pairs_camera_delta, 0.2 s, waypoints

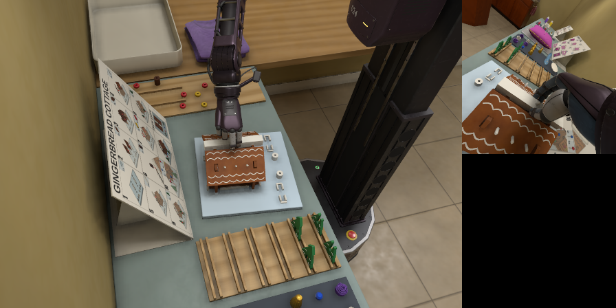R 7 -35 984, -2 65 76, 11 75 -65, 15, tips 12 25 104, 20 52 105, 5 54 105, -9 36 47, -18 35 43. Base. Camera 1750, 5 -62 -79

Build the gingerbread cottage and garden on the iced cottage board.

position x=+0 y=+0 z=+0 grip=+2 thumb thumb_x=+0 thumb_y=-2 thumb_z=+0 index index_x=+0 index_y=+2 index_z=+0 middle middle_x=+0 middle_y=+2 middle_z=+0 ring ring_x=+0 ring_y=-1 ring_z=+0 little little_x=+0 little_y=+0 little_z=+0
